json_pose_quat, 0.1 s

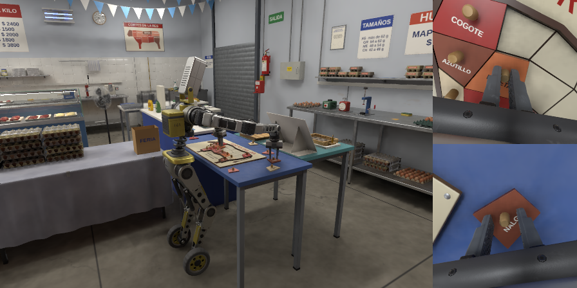R 510 -371 24, 0 0 -100, 76 -65 0, 34. L 348 79 37, 14 4 -99, 25 -97 -1, 12. Base. Camera -660 -1717 629, 46 85 -27, 88 -48 -2
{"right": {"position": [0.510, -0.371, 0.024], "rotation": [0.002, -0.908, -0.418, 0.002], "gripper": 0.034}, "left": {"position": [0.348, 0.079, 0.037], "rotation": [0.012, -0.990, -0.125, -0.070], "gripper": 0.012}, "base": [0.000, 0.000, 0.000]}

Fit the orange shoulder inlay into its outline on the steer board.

{"right": {"gripper": 0.000}, "left": {"gripper": 0.034}}
